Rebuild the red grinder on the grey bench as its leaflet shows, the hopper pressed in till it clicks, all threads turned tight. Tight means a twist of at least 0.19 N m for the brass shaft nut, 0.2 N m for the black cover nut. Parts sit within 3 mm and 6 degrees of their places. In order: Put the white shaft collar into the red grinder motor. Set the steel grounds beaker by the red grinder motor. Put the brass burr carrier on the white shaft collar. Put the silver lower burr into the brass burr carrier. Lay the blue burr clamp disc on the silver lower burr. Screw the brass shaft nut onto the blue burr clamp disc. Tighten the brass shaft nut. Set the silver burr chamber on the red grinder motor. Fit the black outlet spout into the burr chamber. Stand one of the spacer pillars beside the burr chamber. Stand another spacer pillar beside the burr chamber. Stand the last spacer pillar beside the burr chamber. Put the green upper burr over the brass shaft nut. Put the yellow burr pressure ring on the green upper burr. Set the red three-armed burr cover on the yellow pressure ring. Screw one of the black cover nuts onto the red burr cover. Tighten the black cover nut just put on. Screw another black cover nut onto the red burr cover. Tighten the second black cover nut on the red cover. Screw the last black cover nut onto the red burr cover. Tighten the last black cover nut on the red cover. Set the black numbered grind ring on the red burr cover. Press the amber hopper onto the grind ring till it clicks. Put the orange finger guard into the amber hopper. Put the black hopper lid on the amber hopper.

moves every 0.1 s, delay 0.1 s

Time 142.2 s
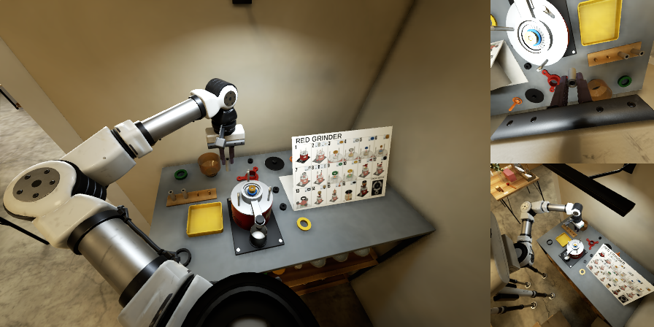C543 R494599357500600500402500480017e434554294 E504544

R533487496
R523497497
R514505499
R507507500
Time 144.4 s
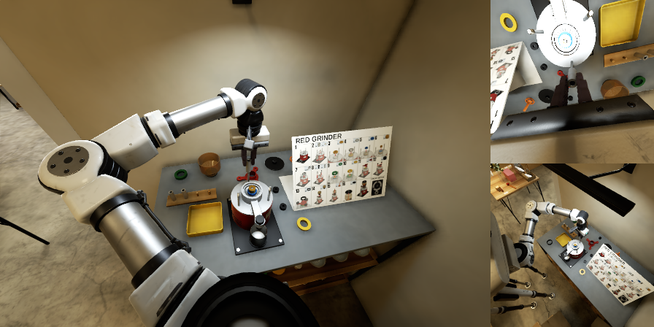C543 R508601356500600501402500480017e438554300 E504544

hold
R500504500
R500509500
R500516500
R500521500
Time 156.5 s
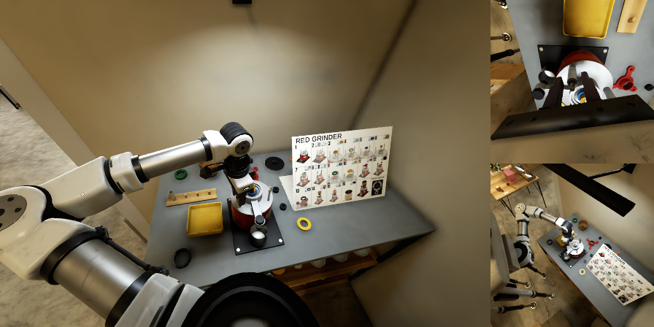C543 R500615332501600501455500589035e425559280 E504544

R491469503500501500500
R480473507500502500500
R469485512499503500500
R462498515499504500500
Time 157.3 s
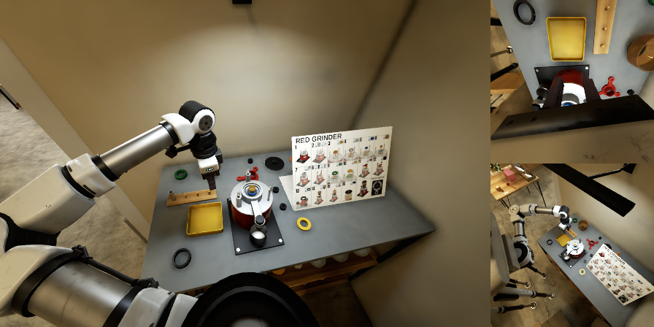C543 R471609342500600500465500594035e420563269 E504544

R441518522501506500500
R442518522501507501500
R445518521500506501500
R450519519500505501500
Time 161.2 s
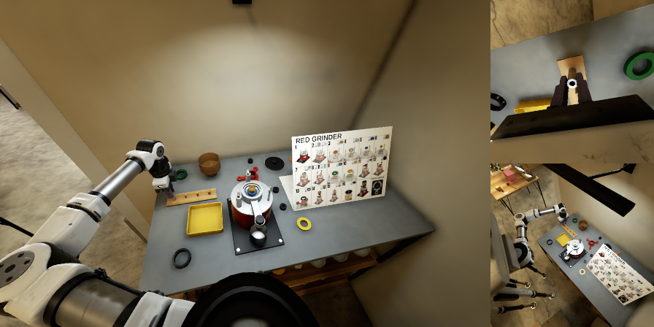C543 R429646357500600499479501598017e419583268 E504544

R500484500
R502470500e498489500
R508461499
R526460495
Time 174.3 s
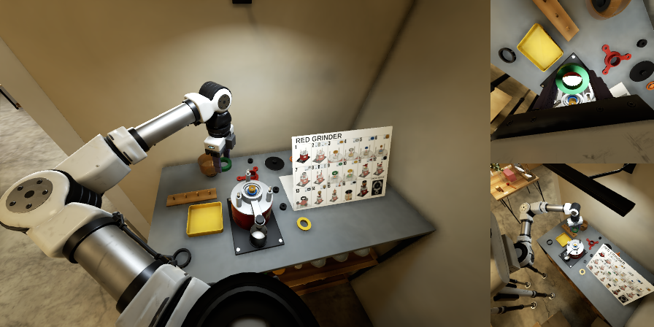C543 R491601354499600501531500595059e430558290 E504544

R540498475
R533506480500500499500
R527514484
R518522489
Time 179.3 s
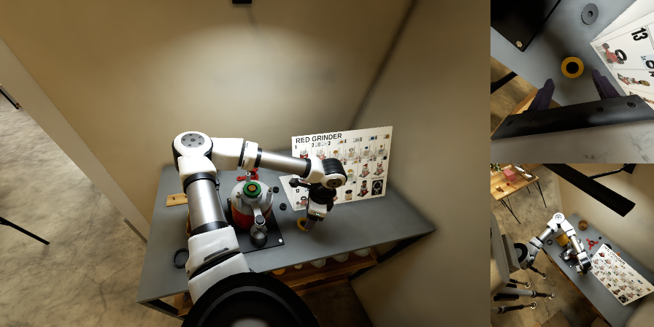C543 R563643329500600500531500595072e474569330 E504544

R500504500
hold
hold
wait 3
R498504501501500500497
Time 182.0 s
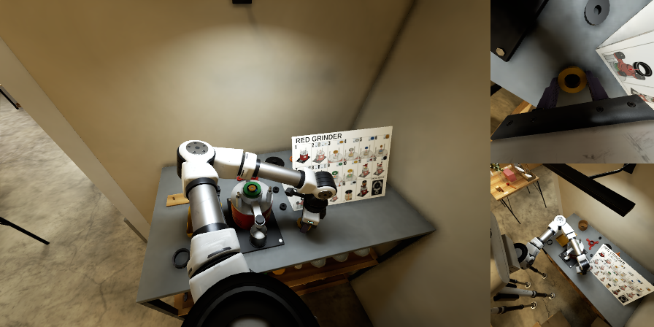C543 R561654329500600500532500595050e473574330 E504544

R498460501
R495448502e490476493
R491441503e486473490
R484439504e482471486
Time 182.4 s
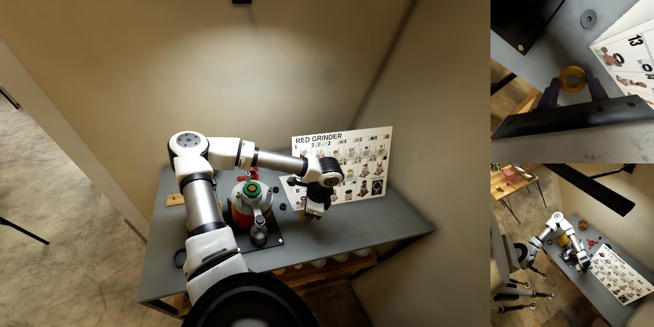C543 R560638330500600501532499595050e471566328 E504544

R477440506e477472482
R469445508e471478478
R461451510e466483474
R453462512500499500500e461491470
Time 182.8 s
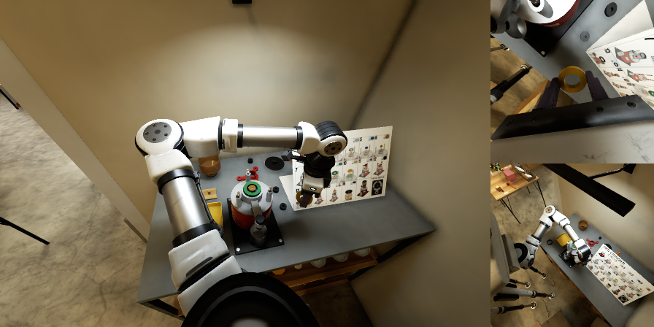C543 R549611332500600501532499595050e457554318 E504544

R448472513
R446482513
R448489513
R455499511
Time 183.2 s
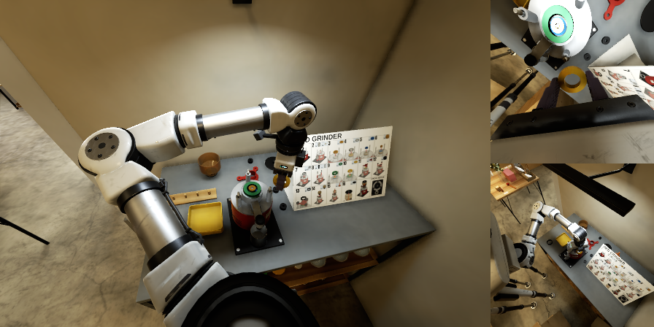C543 R527600338501600501531499595050e442554304 E504544

R463509509
R472519507
R481525505
R490524502
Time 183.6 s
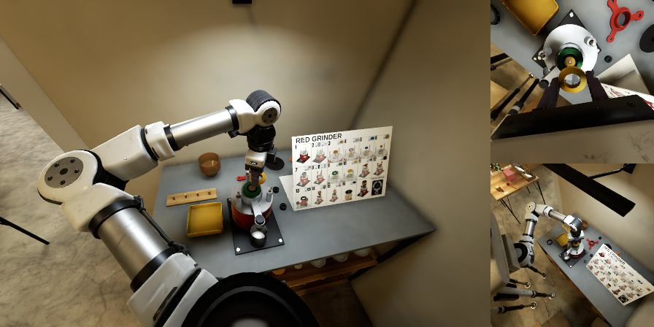C543 R513605341500600501531499595050e434560297 E504544

R496519501
R499512500
R500506500
R500503500
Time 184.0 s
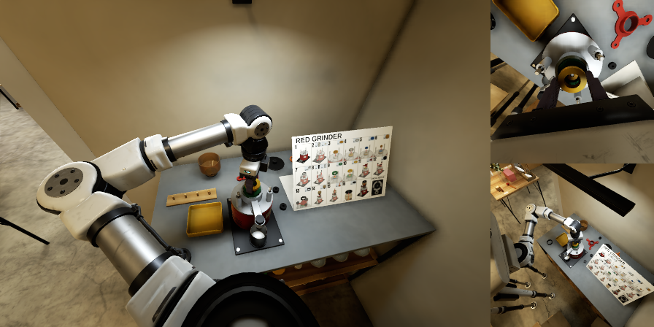C543 R511612342500600501531499595050e433563296 E504544

hold
hold
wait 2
R500501500
R500503500
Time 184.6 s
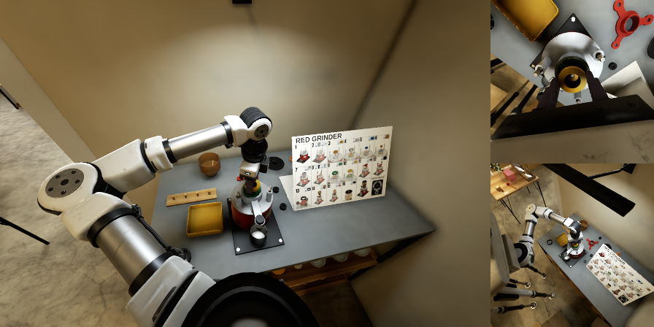C543 R511612342500600501531499595050e433563296 E504544

R499505500
R499506500
R500506500
R500506500500501501500
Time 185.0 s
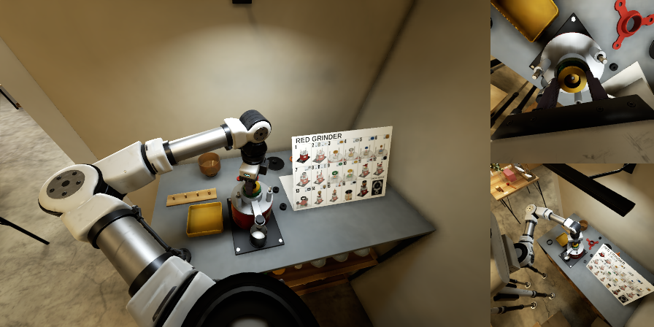C543 R511614342500600501531499595050e433564296 E504544

R500505500
R500502500500500500500
R500502500
hold
hold
R500500500
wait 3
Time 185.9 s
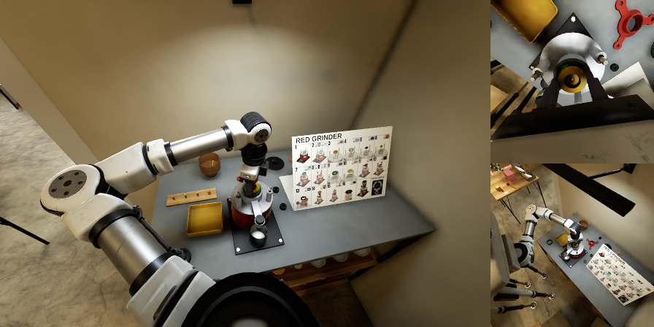C543 R511615342500600501531499595050e433565297 E504544

R500500500500500500514
hold
hold
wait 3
R500498500
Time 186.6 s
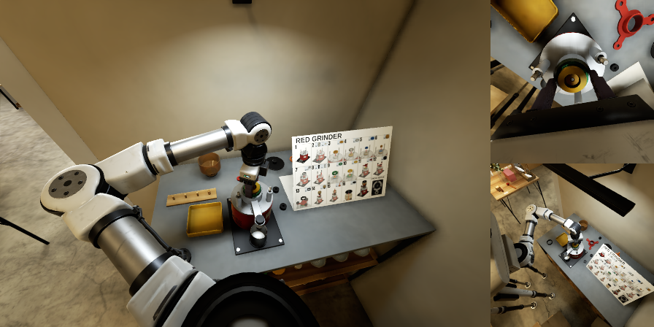C543 R511615342500600501531499595064e433565297 E504544

R500493500
R500484502500501500500
R500472508500502500500
R501466518500506500500
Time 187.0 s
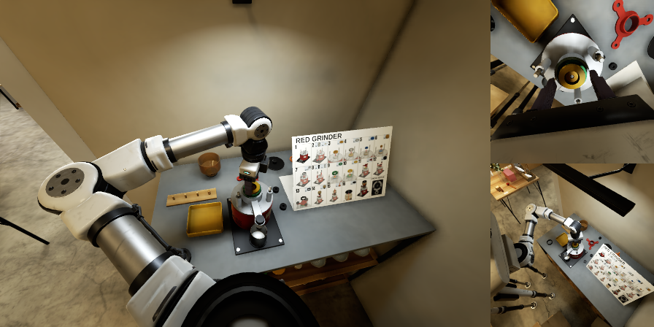C543 R511609343500600501533499594064e434561297 E504544

R503472534500511500500
R504484547500516500500
R504499554500518500500
R503512555500518500500
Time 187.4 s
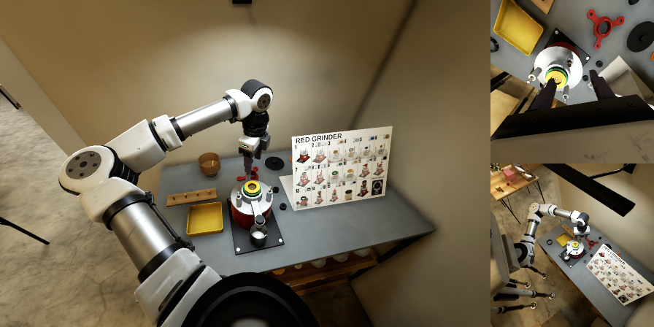C543 R512601358500600501549499587064e439559303 E504544

R503525555500518500500
R503534551501517500500
R502540541501514501500
R502542531501511501500
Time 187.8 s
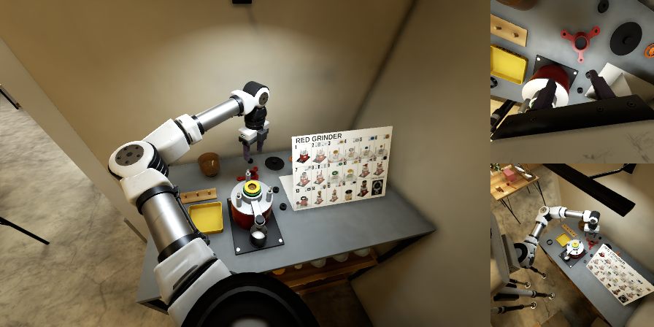C543 R513613381500600500570500571064e451567317 E504544

R501544521501508500500
R501545514501505500500
R500544509501503500500
R500539505
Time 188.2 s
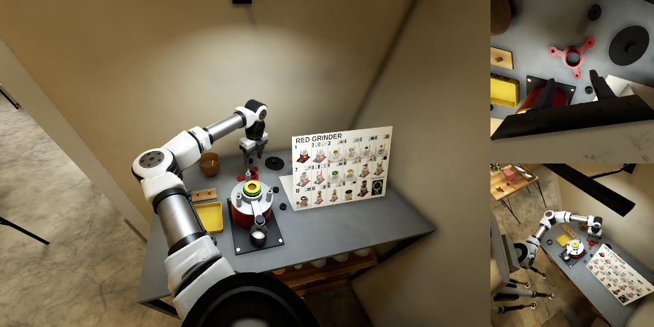C543 R514630388500600500576500565064e454574320 E504544

R500530502500501500500
R501519501
R500511500
R500505500
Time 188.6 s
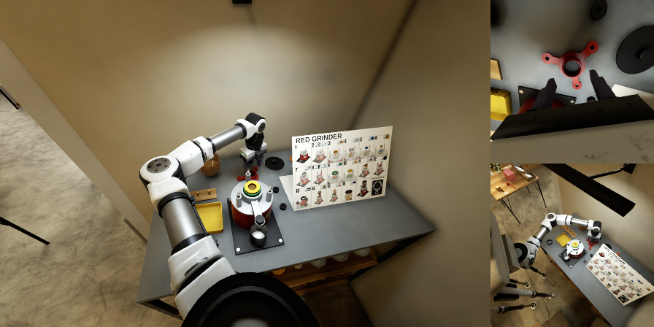C543 R514641389500600500577500564064e455580320 E504544

hold
hold
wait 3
R499505502500500500497
R498511503
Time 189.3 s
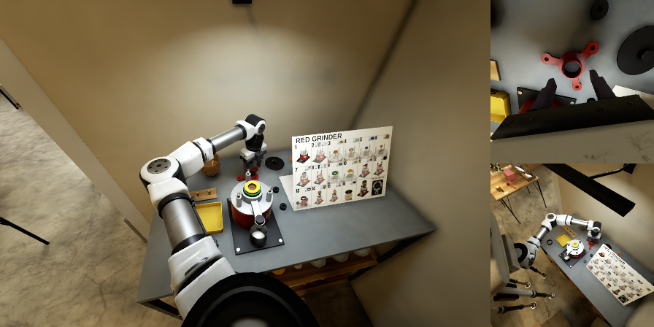C543 R514642389500600500577500564064e455581320 E504544

R498519503
R499524502
R500521501
R500514500
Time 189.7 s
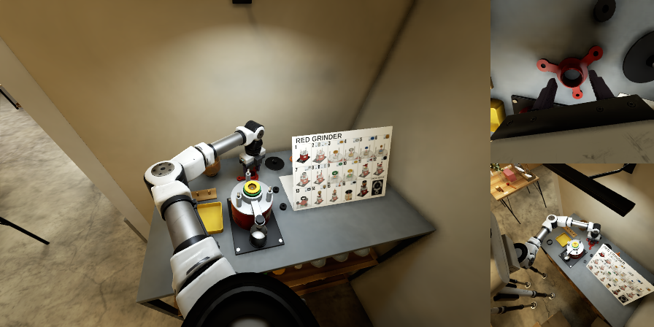C543 R513650390500600500577500564061e456584321 E504544

R499507500
hold
hold
R500500500
R500500500500500500471
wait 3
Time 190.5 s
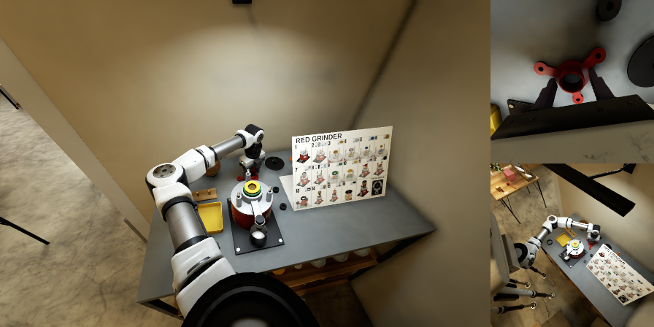C543 R513653390500600500577500564061e456586321 E504544

hold
hold
hold
hold
R500493500
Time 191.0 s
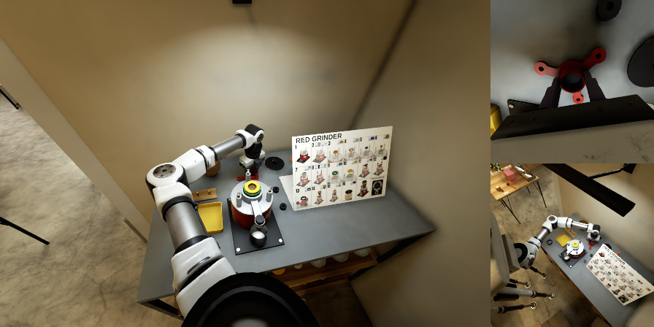C543 R513653390500600500577500564044e456586321 E504544

R500485500
R500470499
R500456497500499500500
R500443494500497500500
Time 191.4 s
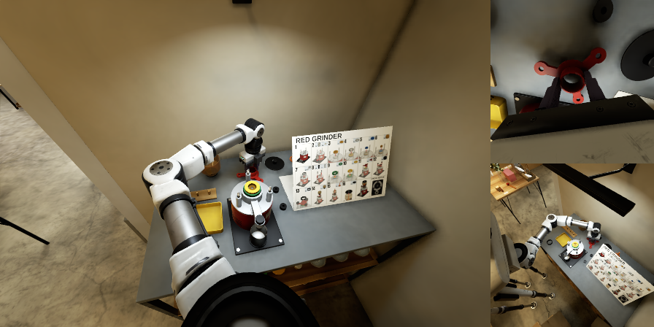C543 R513644390500600500577500564044e456583320 E504544

R500437490500496500500e494473495
R500436483500494500500
R499438475500492500500
R498443465500489500500
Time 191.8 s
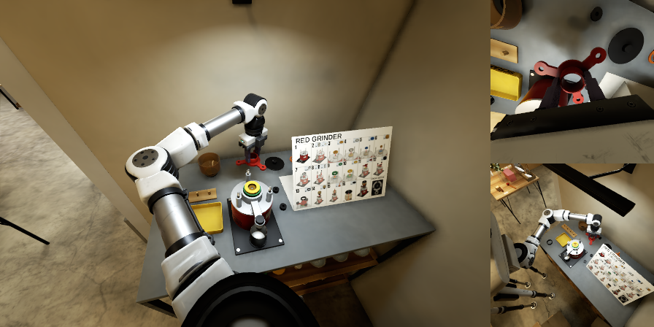C543 R513615382500600501571499571044e451568317 E504544

R498450457500486500500
R498462451499484500500e480465472
R497473448499483499500e479466468
R497482447499483499500
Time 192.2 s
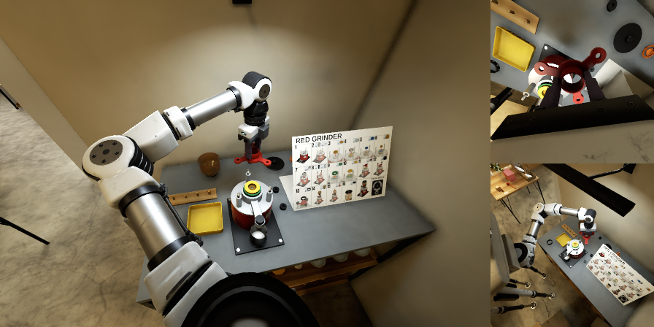C543 R512598363500600502553499585044e443554306 E504544

R498489449499483500500
R498499456499485500500
R499508465499489500500
R499515478499493499500
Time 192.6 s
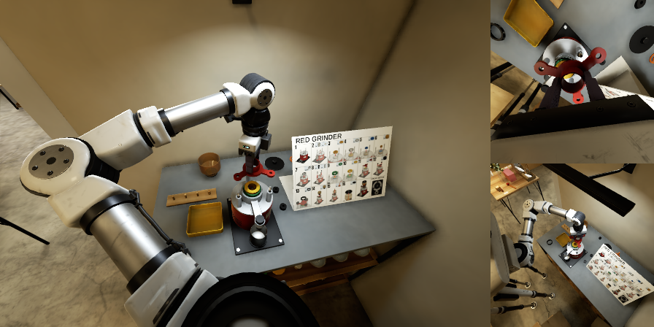C543 R511596344500600501535499594044e436550295 E504544

R500517489
R500513496500498500500
R500507499500499500500
R500503500
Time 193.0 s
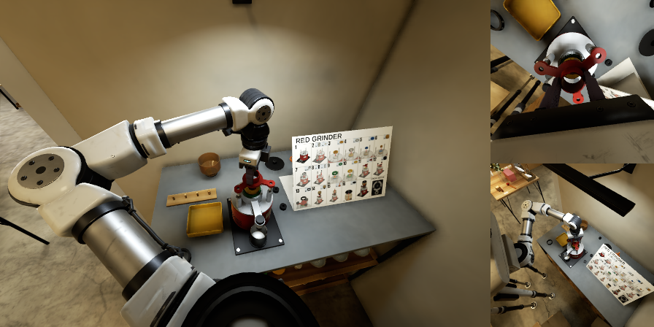C543 R511602341500600501531499595044e434552294 E504544

R500501500
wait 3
R500500500
R500503500
R500505500
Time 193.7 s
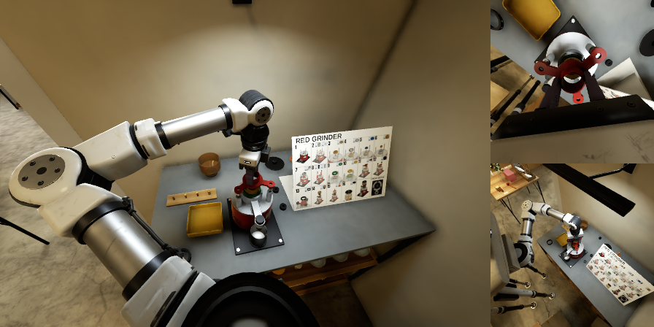C543 R511602341500600501531499595044e434553294 E504544

R500505500
R500504500
R500504500
R500505500
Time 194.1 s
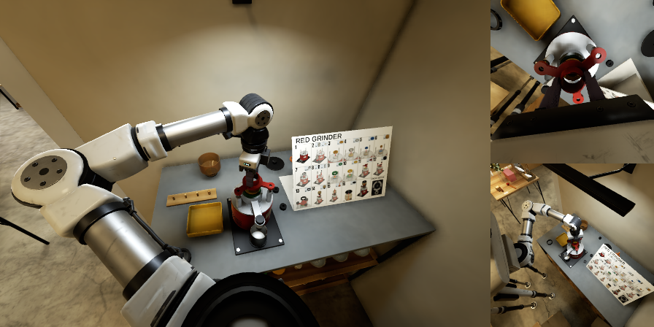C543 R511604341500600501531499595044e434554294 E504544

R500505500
R500505500
R500505500
R500505500
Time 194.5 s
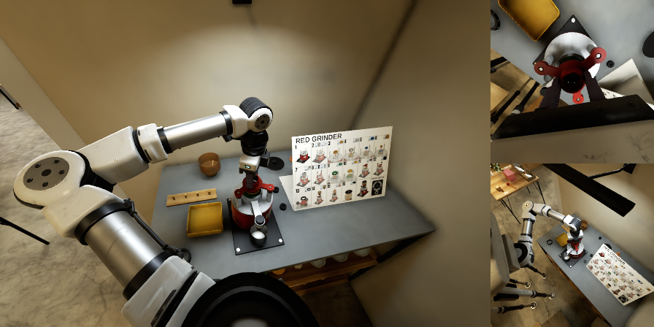C543 R511607342500600501531499595044e434555294 E504544

R500504500
R500504500
R500505500
R500504500
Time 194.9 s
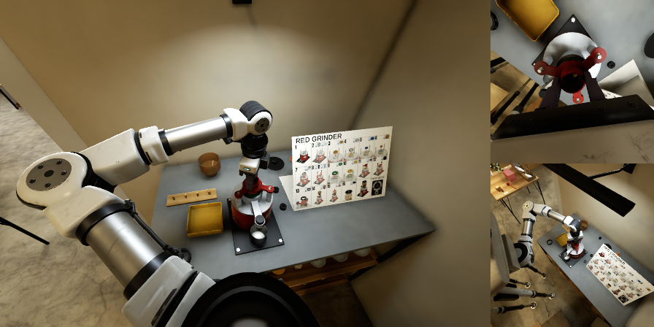C543 R511609342500600501531499595044e434556294 E504544

hold
hold
R500500500501500500512
hold
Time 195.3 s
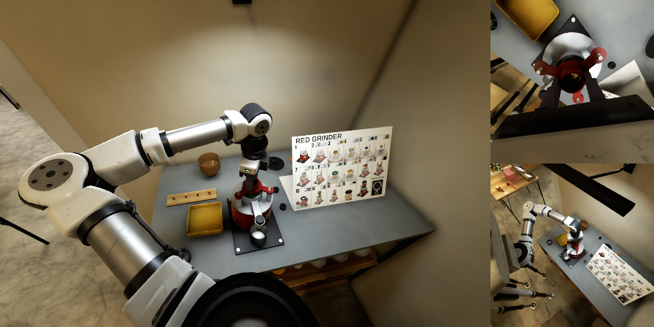C543 R511610342500600501531499595044e434556295 E504544

hold
hold
hold
hold
R500497500
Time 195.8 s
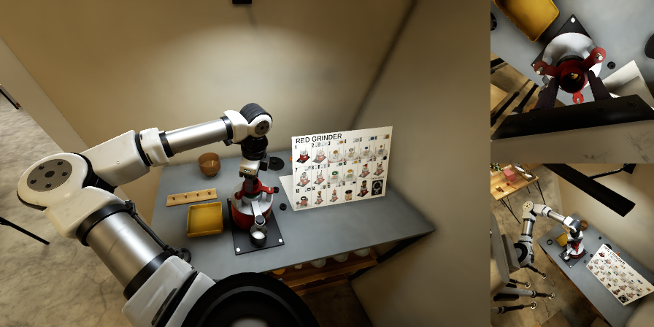C543 R511610342500600502531499595056e434556294 E504544

R500490500
R500481506500502500500
R500473516499506500500
R501478532499512500500
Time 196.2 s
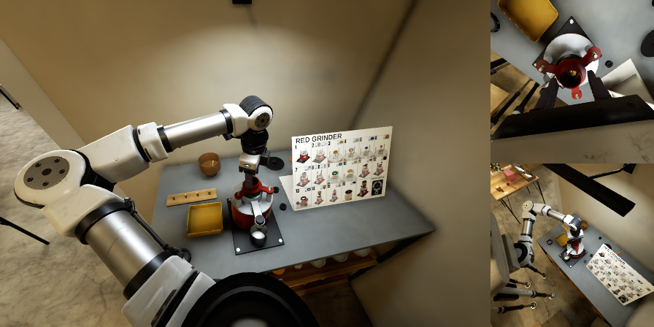C543 R511602345500600501535499594056e435553296 E504544

R501492547500519500500
R501506556500523500500
R501514558500523500500
R501518559501523500500
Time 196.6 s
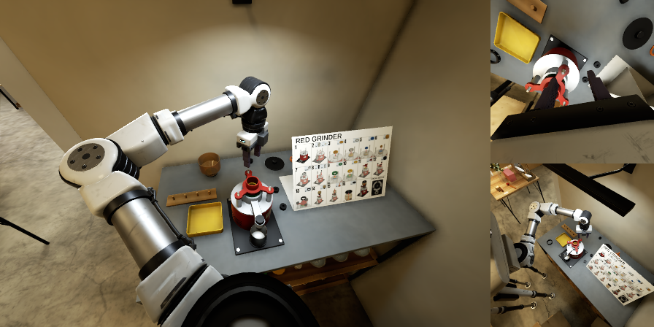C543 R511602363501600500558500582056e441556304 E504544

R501521560501524501500
R501524562501525501500
R501527563501525500500
R500531560501524500500
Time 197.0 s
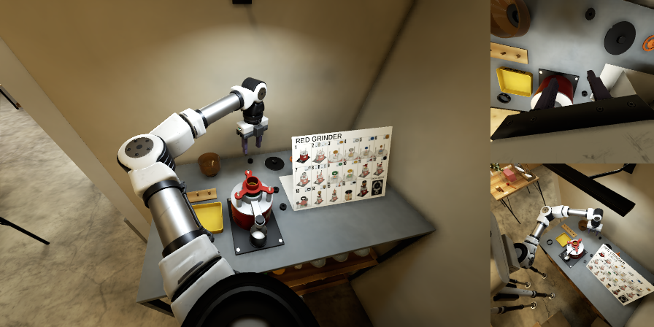C543 R512612392501600499585500553056e458564321 E504544

R500536554501522501500
R501539545501518501500
R501540535502514501500
R500540526502510501500
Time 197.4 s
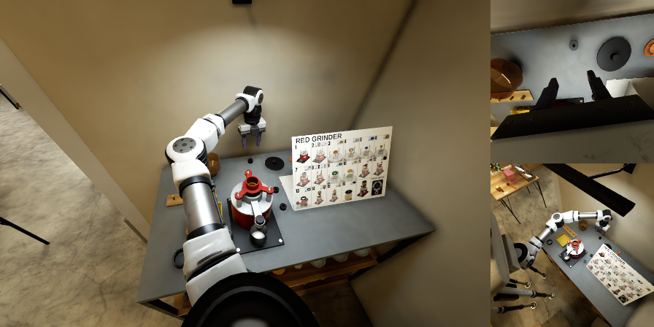C543 R512628411500600499596500528056e473573330 E504544

R499541519501507500500
R500538512501505500500
R500530506
R500519502
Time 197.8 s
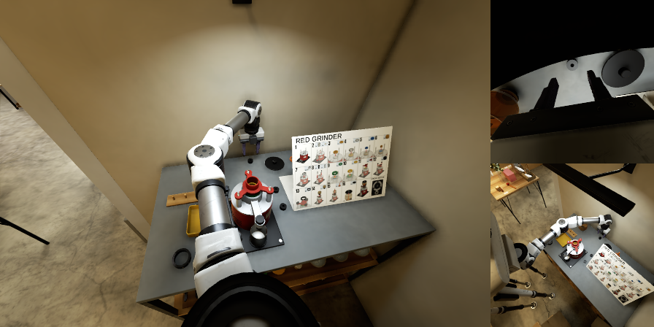C543 R512642416500600500598500521056e479579332 E504544

R499510500
R500505500
hold
hold
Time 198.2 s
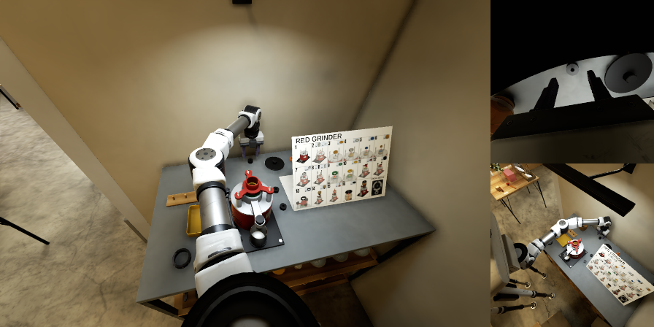C543 R512646417500600500598500521056e480582332 E504544

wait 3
R500504502500500500489
R500510503
R501518503
R500523504
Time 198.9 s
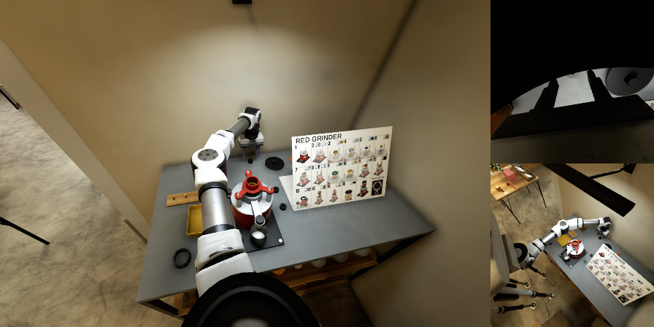C543 R512649417500600500598500521056e481583332 E504544

R500520503
R500514501
R500507500
hold
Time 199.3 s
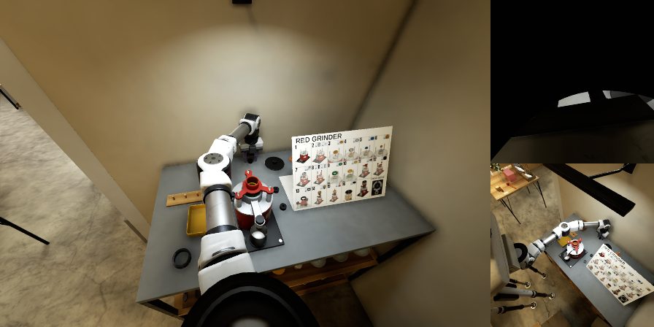C543 R512656418500600500598500521045e484587333 E504544

hold
hold
R500500500500500500471
hold
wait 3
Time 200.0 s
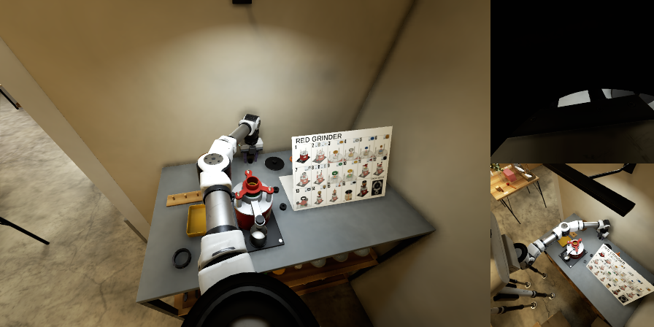C543 R512656418500600500598500521032e484587333 E504544

hold
hold
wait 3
R500493500
R500484500
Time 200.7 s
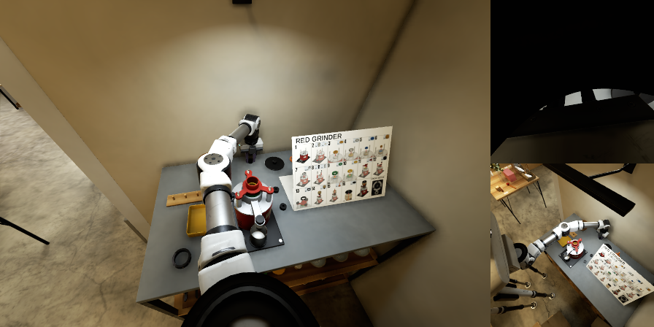C543 R512656418500600500598500521025e484587333 E504544

R500471500
R500460499500499500500
R500452498500498500500
R500451497499494500500
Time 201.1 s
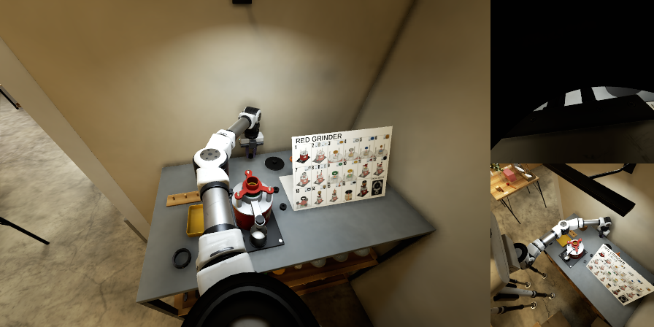C543 R512643418500600501598500522025e481579333 E504544

R500461493499484500500
R500472488500474500500
R499482483500465500500
R498487480500460500500
